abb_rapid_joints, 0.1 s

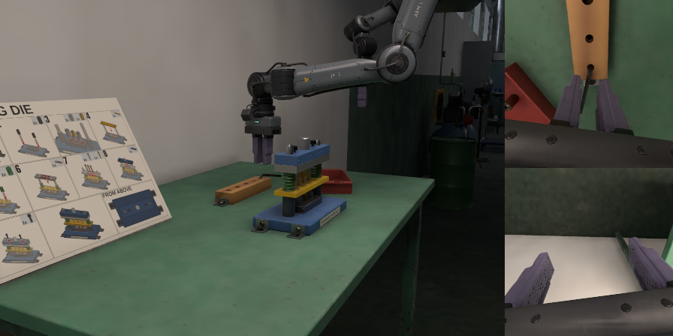R joints 48 73 -84 133 -71 -32 144, 245 -306 1067, 0 0 -100, 0 100 0, 94. L joints 11 4 6 75 -35 -86 -87, 482 272 933, 0 0 -100, 90 -43 -1, 22. Torso joints 677. Base. Camera 139 1605 1160, 27 -95 -18, -96 -27 0
T_ROB_R: MoveAbsJ [47.9,72.7,-83.9,133.1,-71.4,-31.8,144.4], vmax, fine, tool0;
T_ROB_R: g_MoveTo 94.0;
T_ROB_L: MoveAbsJ [11.3,3.8,6.3,75.1,-35.4,-86.2,-87.2], vmax, fine, tool0;
T_ROB_L: g_MoveTo 22.1;
Set_torso [677.4];
Set_base [0.0,0.0,0.0];

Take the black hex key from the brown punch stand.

T_ROB_L: MoveAbsJ [11.1,3.9,6.4,75.1,-35.4,-85.6,-87.3], vmax, fine, tool0;
Set_base [0.0,0.1,0.0];
